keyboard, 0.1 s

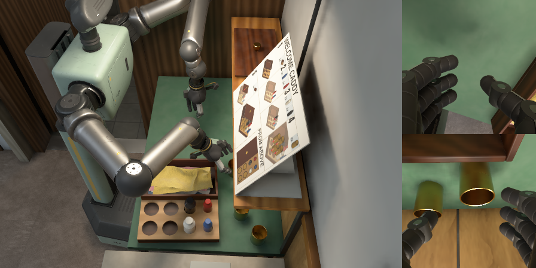R 102 1152 774, 58 81 7, -10 -1 99, 72, tips 0 -46 145, 23 44 147, 0 44 147, -23 44 147. L -20 1093 991, 0 100 0, 31 0 -95, 26, tips 0 22 145, 23 -21 147, 0 -21 147, -23 -21 146. Base. Camera 2065, 0 78 62, 100 0 0

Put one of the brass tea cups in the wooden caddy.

R> d3 f2 w4
